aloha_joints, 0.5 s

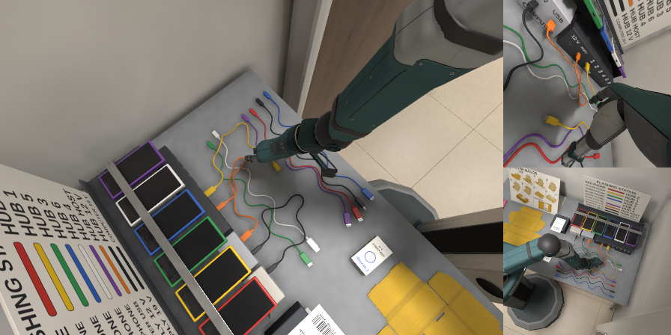R joints -36 63 106 -30 -31, 508 322 60, 30 -17 -94, 49 87 0, 72, tips 15 -12 123, 15 105 124, 7 44 74. Torso joints 814. Base. Camera 325 498 719, 26 -17 -95, -65 -75 -5
[-0.631, 1.093, 1.850, -0.525, -0.543, 0.74, 0.015, -0.012, 0.123, 0.015, 0.105, 0.124, 0.007, 0.044, 0.074, 0.814, 0.000, 0.000, 0.000]

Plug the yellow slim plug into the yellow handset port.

[-0.601, 1.122, 1.848, -0.499, -0.261, 0.43, 0.015, 0.011, 0.113, 0.015, 0.085, 0.118, 0.007, 0.044, 0.073, 0.814, 0.000, 0.000, 0.000]
